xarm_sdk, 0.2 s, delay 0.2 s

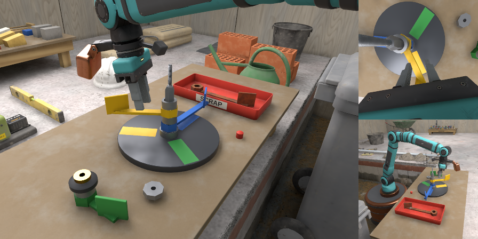R 792 -99 320, -18 -8 -98, -41 91 0, 35. Base. Camera 346 300 618, 55 -67 -50, -76 -65 3
arm.set_servo_cartesian([792.0, -99.2, 319.9, -180.0, -11.7, -155.5])
arm.set_gripper_position(268)
base.move(0.0, 0.0, 0.0)

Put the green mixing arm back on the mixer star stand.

arm.set_servo_cartesian([790.7, -9.3, 326.6, -179.9, -8.5, -207.3])
base.move(0.0, -0.2, 0.0)
